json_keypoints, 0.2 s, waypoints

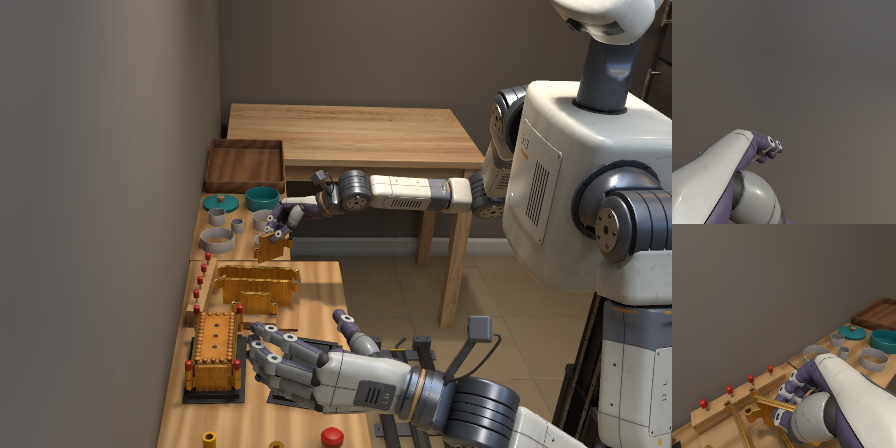R 525 -436 166, 58 33 -75, 54 -84 6, 0, tips 15 42 124, 20 56 123, 4 58 126, -13 57 121, -28 63 109. L 517 317 474, 52 -85 3, -84 -52 -19, 96, tips 15 12 123, 21 -106 124, 4 -106 125, -13 -107 122, -28 -104 102. Base. Camera 575 958 953, -12 -87 -47, -99 11 6
{"right": {"points": [455.2, -475.1, 255.2, 519.6, -427.6, 165.1, 530.4, -444.4, 166.3], "thumb": [15.3, 42.3, 123.8], "index": [20.0, 56.0, 123.5], "middle": [4.1, 57.6, 125.6], "ring": [-12.7, 56.6, 120.8], "little": [-27.6, 62.7, 109.1]}, "left": {"points": [455.1, 419.4, 470.0, 469.0, 287.1, 463.0, 565.9, 346.9, 484.8], "thumb": [15.0, 12.0, 123.1], "index": [21.1, -105.6, 124.2], "middle": [4.0, -106.2, 125.3], "ring": [-12.6, -106.9, 121.5], "little": [-28.1, -104.4, 102.2]}, "base": [0.0, 0.0, 0.000]}

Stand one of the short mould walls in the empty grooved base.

{"right": {"points": [457.2, -472.3, 256.2, 511.7, -413.6, 166.4, 525.5, -428.1, 167.4], "thumb": [17.9, 57.5, 117.7], "index": [20.5, 43.2, 117.5], "middle": [4.1, 57.2, 125.1], "ring": [-12.5, 54.9, 120.1]}, "left": {"points": [455.2, 419.4, 469.9, 469.1, 287.0, 462.9, 566.0, 346.9, 484.7]}, "base": [0.0, -0.2, 0.000]}
